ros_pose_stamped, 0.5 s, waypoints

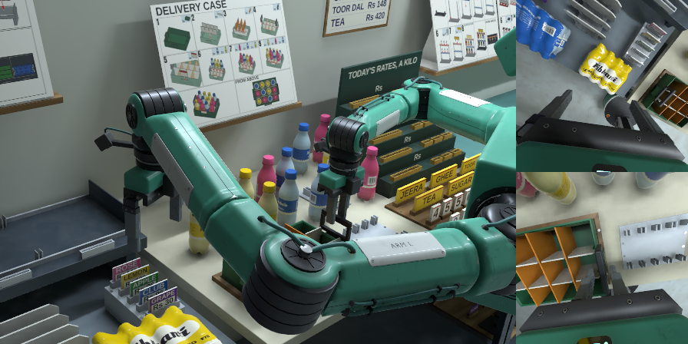R 463 -120 124, 0 1 -100, -34 -94 -1, 30. L 601 421 308, 0 0 -100, 0 -100 0, 110. Base. Camera 30 1241 901, 39 -81 -43, -89 -46 7
right_pose: {position: {x: 0.4627, y: -0.1195, z: 0.1239}, orientation: {x: -0.985, y: 0.174, z: 0.000, w: 0.004}}
right_gripper: {position: 0.0298}
left_pose: {position: {x: 0.6008, y: 0.4213, z: 0.3084}, orientation: {x: 1.000, y: 0.000, z: -0.002, w: 0.002}}
left_gripper: {position: 0.1100}
base: {forward: 0.0000, left: 0.0000, turn_left: 0.000}

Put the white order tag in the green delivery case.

right_pose: {position: {x: 0.4716, y: -0.1433, z: 0.1601}, orientation: {x: -0.994, y: 0.114, z: 0.001, w: -0.003}}
left_pose: {position: {x: 0.6006, y: 0.4216, z: 0.3083}, orientation: {x: 1.000, y: 0.000, z: -0.002, w: 0.002}}
